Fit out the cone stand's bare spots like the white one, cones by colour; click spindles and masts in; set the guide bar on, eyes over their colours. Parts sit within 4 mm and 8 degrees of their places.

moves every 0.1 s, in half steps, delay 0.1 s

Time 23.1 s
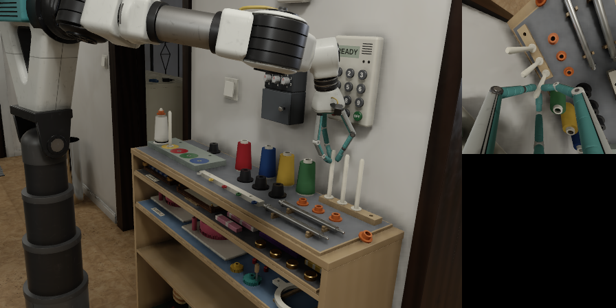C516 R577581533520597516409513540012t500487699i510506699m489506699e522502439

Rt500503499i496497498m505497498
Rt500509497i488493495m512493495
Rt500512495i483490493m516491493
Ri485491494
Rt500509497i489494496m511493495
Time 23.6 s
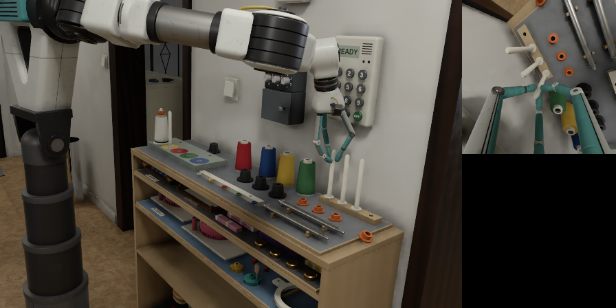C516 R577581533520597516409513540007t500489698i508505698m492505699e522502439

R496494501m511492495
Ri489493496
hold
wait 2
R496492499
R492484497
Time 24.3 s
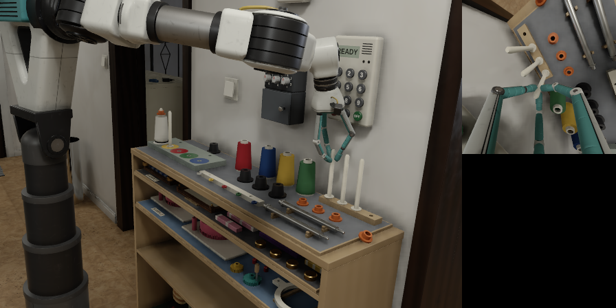C516 R576581533520597516409513540007t500489699i508505699m492505699e522502439

R489470494
R480460494
R463456497
R442458503m511491495
R418464507
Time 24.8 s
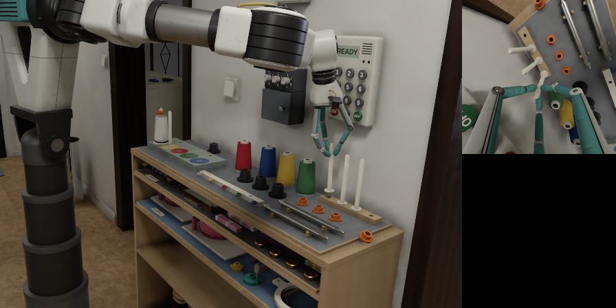C516 R573575532521597516409513540007t500489699i508505699m492505699e521500436

R398468516e495484483
R382472531
R373474551
R375476569499500501500
R376480585
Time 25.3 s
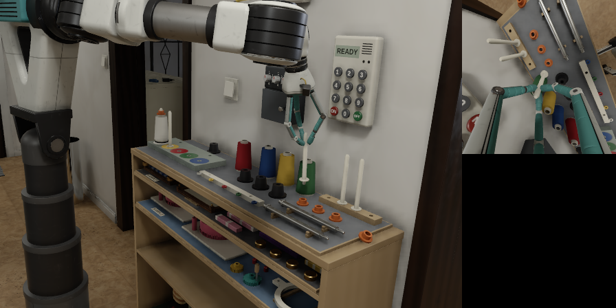C516 R552569538521596516410513540007t500489699i508505699m491505699e522498437

R383482595497500503500
R388482600
R392482605499500504500
R395484607e518512619
R397484609
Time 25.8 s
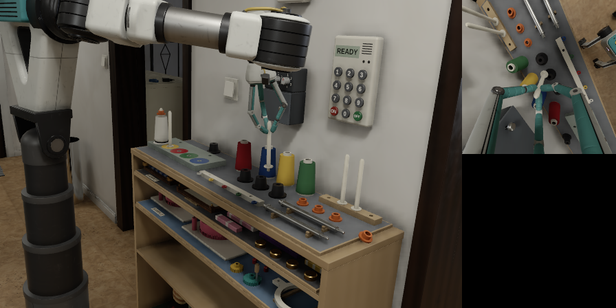C516 R529566557519597514409512540007t500489699i508505699m491505699e527503459

R398486610i490492495m510491495
R399486612
R399488612500500503500
R398488613
R398488613
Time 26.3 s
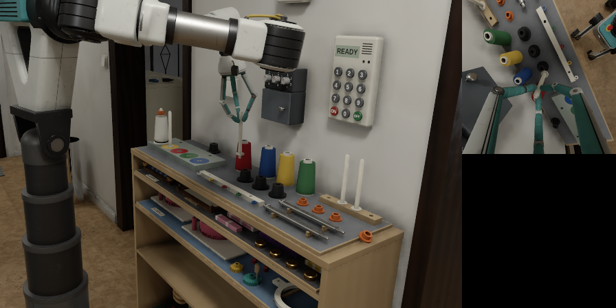C516 R510563577519597514409512540007t500489699i508504698m491504699e527504482

R399488612e466494634
R399488612500500500500e459494630
R398490610
R398494610499500501500
R397496609
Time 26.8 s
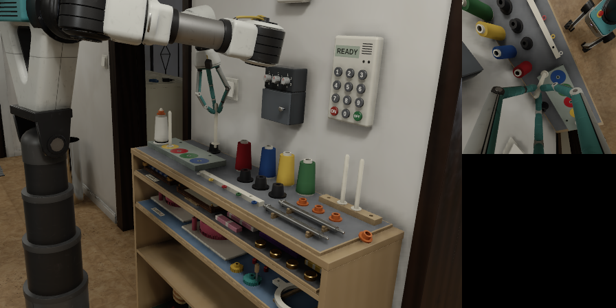C516 R488562603517598513409511540007t500489699i508504698m491504699e516504516

R397498609500500503500
R394502606
R395508602
R404514591
R417518578
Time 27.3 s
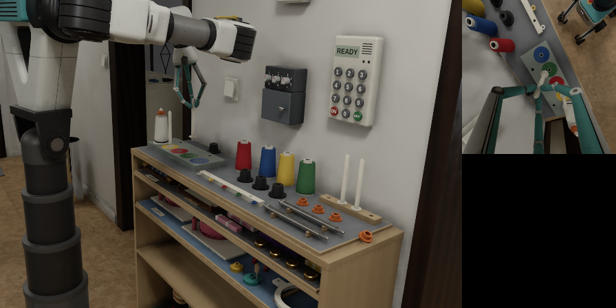C516 R467562624516598512409510540007t500489699i508504698m491504699e499504539

R436528557
R456534538e460508533
R476534521
R489528508
R496520501
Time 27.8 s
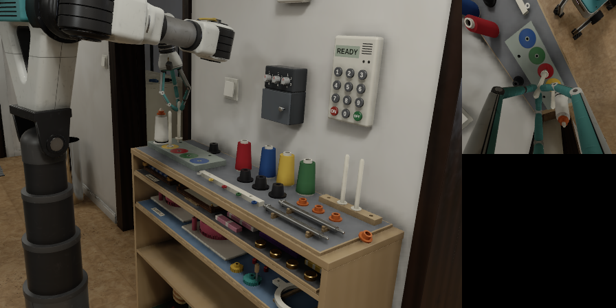C516 R457569634516598512409510540007t500489699i508504698m491504699e491506546

R497514500
Rt499510497i491493496
hold
R499500499
hold
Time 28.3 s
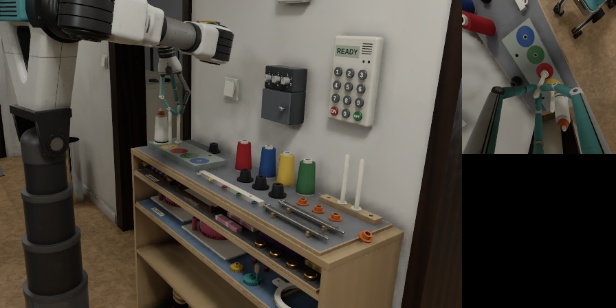C516 R457571635516598513409510540007t500489699i508504699m491504699e491507546

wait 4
R496500499
hold
hold
R500506500
R503514500
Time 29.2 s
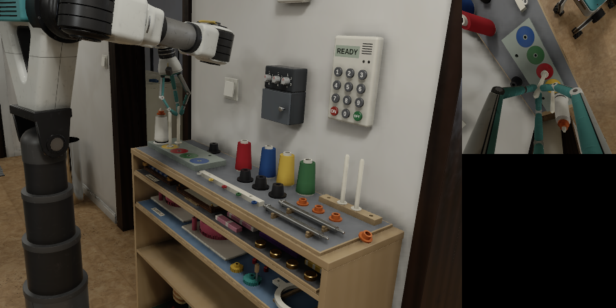C516 R457572634516598513409510540007t500489699i508504699m491504699e491508546

R504522501
R501524501
R499524501
R497522500
hold
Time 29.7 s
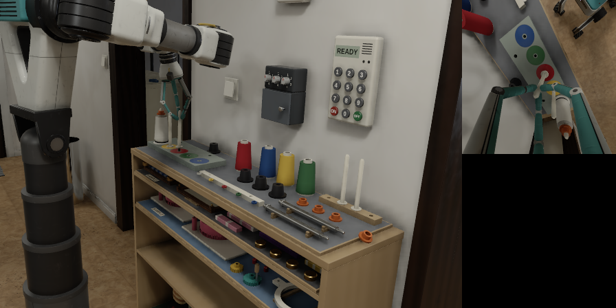C516 R457577635516598513409510540007t500489699i508504699m491504699e491510545

Rt499511496i491494496
hold
hold
R493506498500500497500t499516494i484489492m516487492
R490512498499500496500t499519493i479486490m520484490
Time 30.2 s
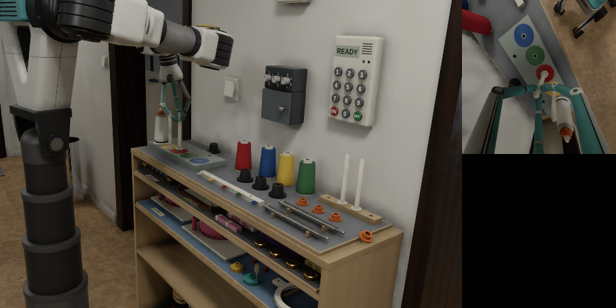C516 R457578635516598513409510540007t500489699i508504698m491504699e491511545

R489518500t499519492i479486489m521484489
R492520500500500497500t499519492
R494522500t499519492
R496528499t499522491i477485488m525483487
R497532497t499525490i474483487m528482486
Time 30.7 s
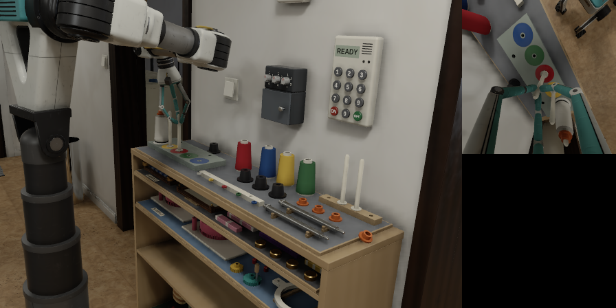C516 R457580635518597514409512541006t500489698i506503697m491502698e489512546

R499538499t500527489i469482483m534483482
R497538497
R499534499
R499520501i471483485
R499506501
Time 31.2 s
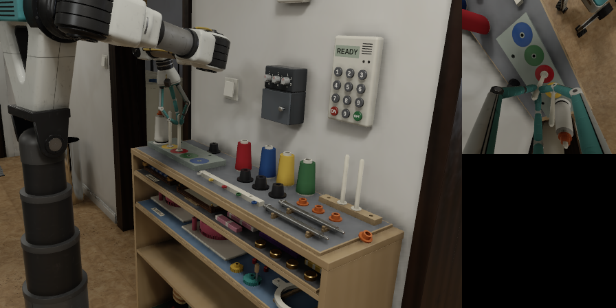C516 R456581634519597514409512540005t500489698i504503696m491503698e489513546

R499498501
R497490500
hold
R497492500
Rt500520493i478487490m525486488
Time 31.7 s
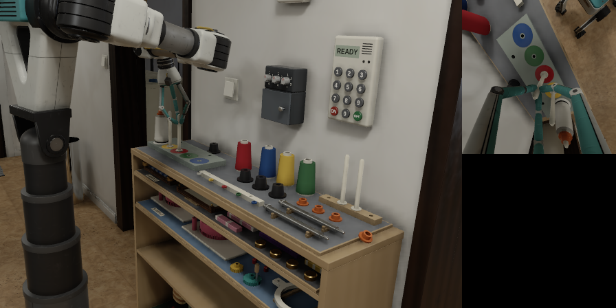C516 R457580635518598513409511540005t500489698i505503697m491504698e489512546

Rt500521492i476485488m527485487
Rt500524490i472483485m530483484
Rt500527488i469481482m533481481
Rt500514495i484490492m518490492
R497496500t500499500i500500501m500500501
Ri501501500m499501500
R497496500t500498500i501501500m499501500
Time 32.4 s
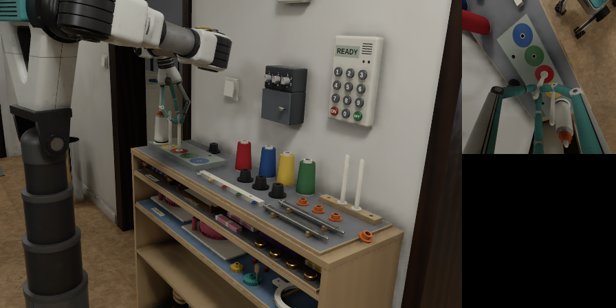C516 R457580635518598513409511540007t500488698i506504697m491504699e490512546

R496490499t500499500i501501499m499501499
R494482497t500498500i501501500m498501500
R494464491t500491500i510506500m491505500
R496444482t500486501i515508502m487508501
R509428466t500482501i519510502m484510501
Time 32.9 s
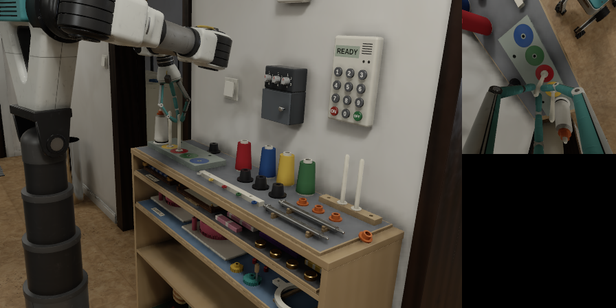C516 R456576634518597513409512540023t500480699i513508698m484508699e491510546

R529422444t500482500i518510501m484510500e553462463
R553430423500498500500t500482500i517510500m484510500
R573446406500496500500i512507500m488507500
R588466398500494500500i507504500
R593484395500494503500
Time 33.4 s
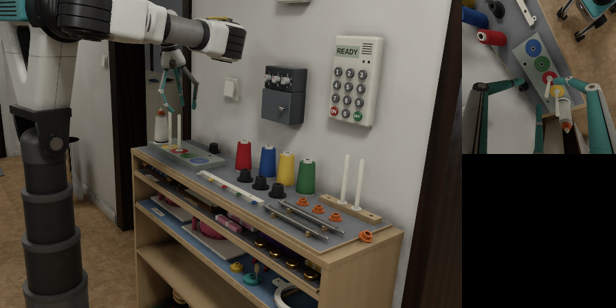C516 R465563621518597514409511539077t500454699i539522699m461522700e505504533

R598496397500494503500
R598502397501494501500
R599504398501494501500
R598504397501494501500
R596504395501494501500
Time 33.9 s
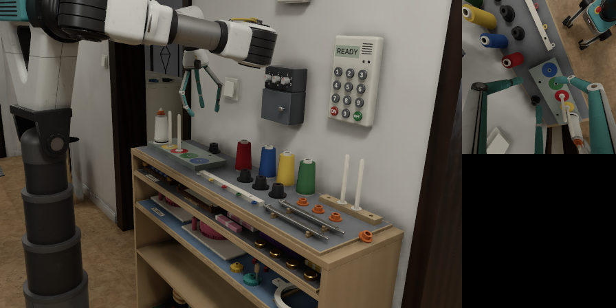C516 R486563600516597516407509535080t500454699i540523699m460523700e520506507

R595502394501492501500e542490356
R593498392
R592496391500492500500
R589492391501494501500
R586492388501492501500
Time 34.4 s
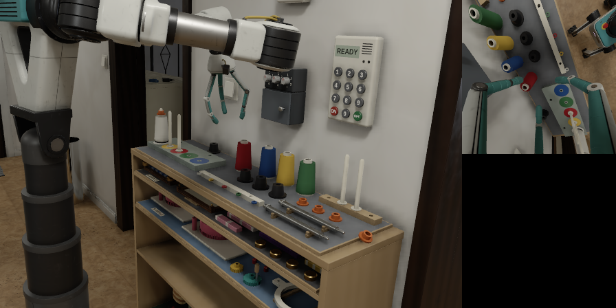C516 R506563578514597518405508530080t500454699i540523699m460523700e527504477

R585488387501494501500
R582484384501494501500
R584482385501494501500
R585482387501494501500
R589484391501492501500
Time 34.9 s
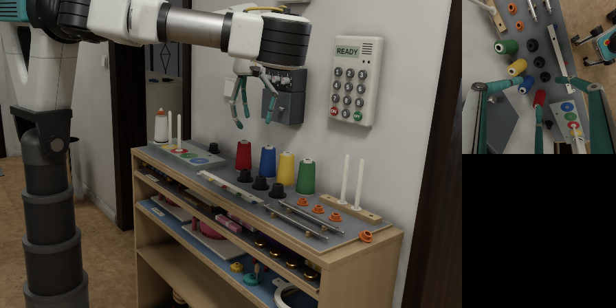C516 R524561555511597520404506526080t500454699i540523699m460523700e525500447

R596484395501492501500
R602486401501492501500
R607486407501494501500
R610490412503494500500
R616490418503494500500
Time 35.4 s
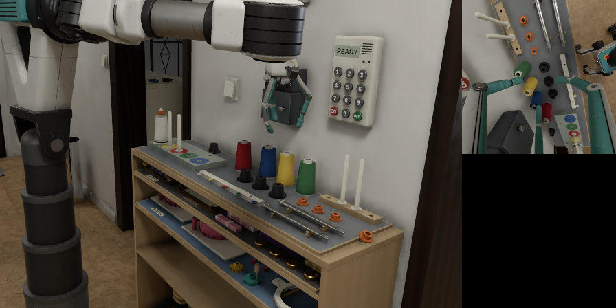C516 R545558535509597522402504521080t500454699i540523699m460523700e518495428

R618494421503494500500
R621494427501494501500
R624498430501494501500e500494497
R624502432500494500500e504496507
R615510438501496499500
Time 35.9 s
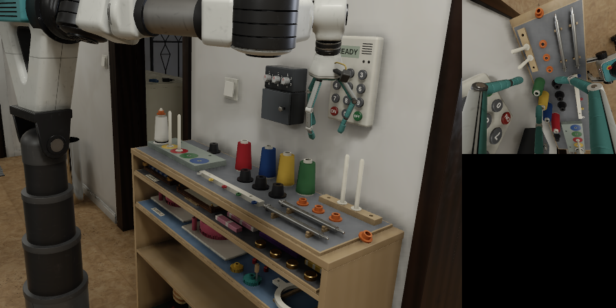C516 R570558520506597525401502516080t500454699i540523699m460523700e516493425

R604520446
R581532460
R554544475
R528546489
R511538497
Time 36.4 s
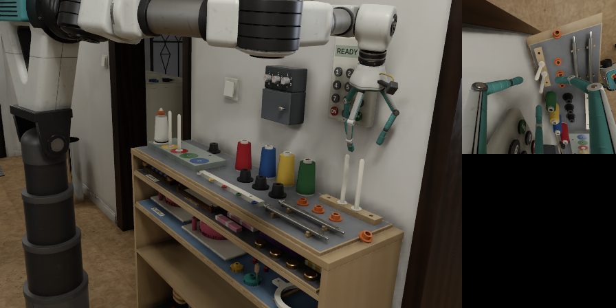C516 R589564511505597525401502515080t500454699i540523699m460523700e518495428

R501524499
hold
R497502500
R496498501500498500500
hold
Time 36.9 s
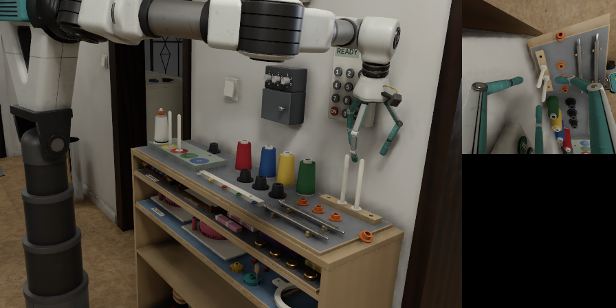C516 R590569511506597525401502515080t500454699i540523699m460523700e518495429

hold
R497496500
R497498500t500503500i498499500m503499500
R497504503t500508500i493496500m507496500
R497514506t500512500i490494500m511494500
R497530508t500512500i490494500m510494500
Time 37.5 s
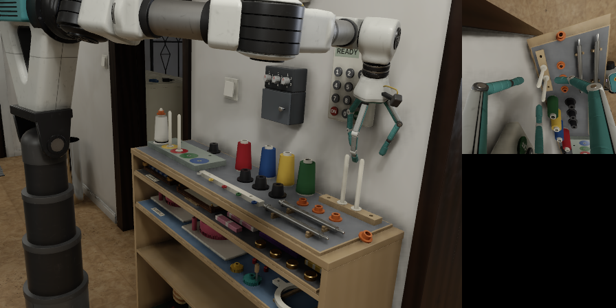C516 R590569511506597525401502514070t500459700i536521699m464521700e518496429

R498544510499502499500t500512500i490494500m511494500
R498548510t500512500i490494500m511494500
R498544510t500512500i490494500m511494500
R497534506500500500500t500512500i490494500m511493500
R497522503t500512500i490494500m511493500
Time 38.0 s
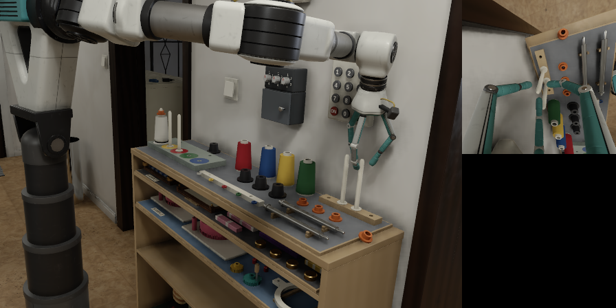C516 R591578513506597525401502515031t500479700i520512699m482511700e519498431

R497512500t500505500i490494500m505497500
Rt500505500i496498500m504498500
Rt500501500m502499500
Rt500507498i495497498m509495497
Rt500511496i487492495m515491494
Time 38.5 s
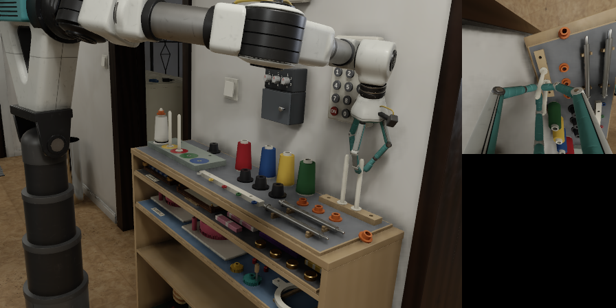C516 R591581513506597525401502515011t500489700i511507699m490506700e519499432

Rt500509497i489494496m512493495
Ri491495496m510494496
Rt500506498i492496497m508495496
Ri493496497m507495497
Rt500505498
R496494501
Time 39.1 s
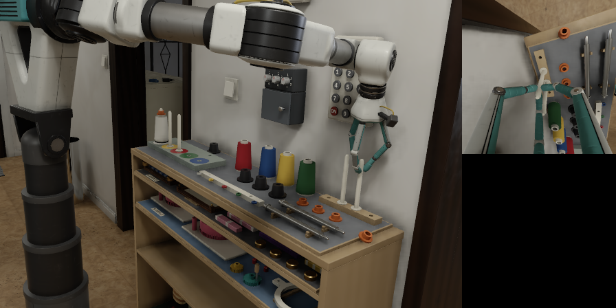C516 R591581513506597525401502515008t500490699i510506699m492505699e519499432

Rt500506498
Rt500507498i492495497m509494496
Rt500508498i491495497m510494496
R497496500
hold
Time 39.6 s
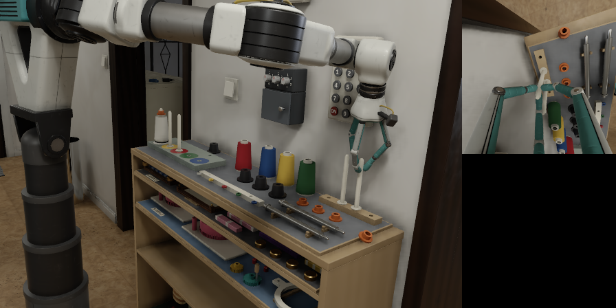C516 R591580513506597525401502515008t500490699i510506699m492505699e519499432

Rt500506498i492495497m509494496
R496494499t500505498i494496497m507495497
R494488500i494496498
R492476497t500504499i495497498m506495498
R489464494t500505498i493496497m507495497
R485446490t500506498m508494497
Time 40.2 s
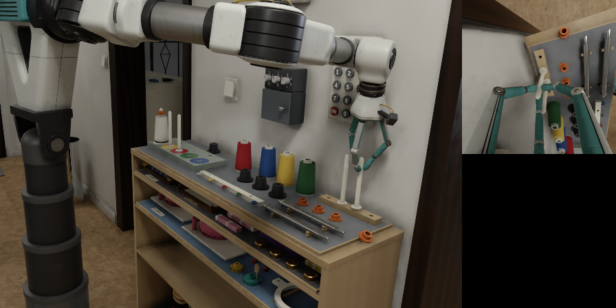C516 R590579513506597525401502515008t500490699i510506699m492505699e519498431

R478430488m508495497
R470412490
R462398492i492496497m509494496
R449386499
R433380509t500507498
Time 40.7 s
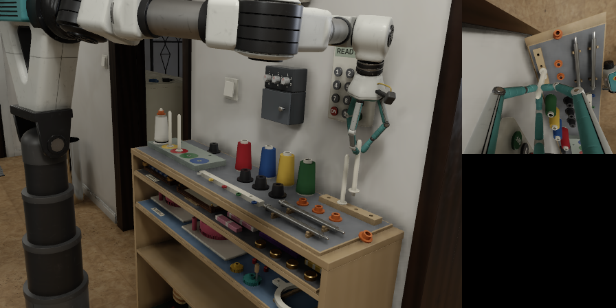C516 R586563511506597525401503515008t500490699i510506699m492505699e516494425

R416390526499500501500
R403412547
R393446568i492495497
R391478583499500501500i491494497e512498519
R391508592e517502529
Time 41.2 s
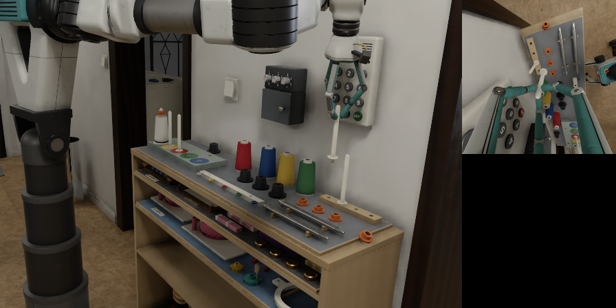C516 R568545519506597524401503515008t500490699i510506699m492505699e516491425

R394526598499500501500i491495497e521506538
R397536600
R397540603i492496497
R397536603499500501500t500506498i493496497m508494497
R397532603
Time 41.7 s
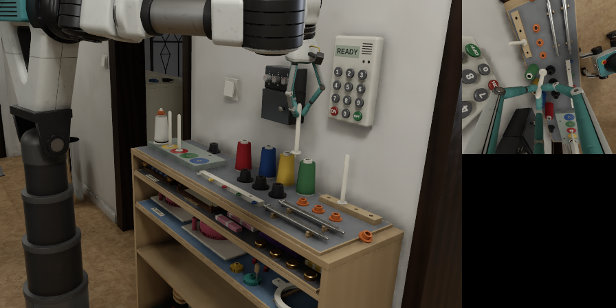C516 R547551539506597523401502515008t500490699i510506699m492505699e521494436

R395524605m507495497
R395520605i494496497
R392512605e523518598
R392506605499498501500e520514606
R394498606t500507498i492495497m509494496e515512616
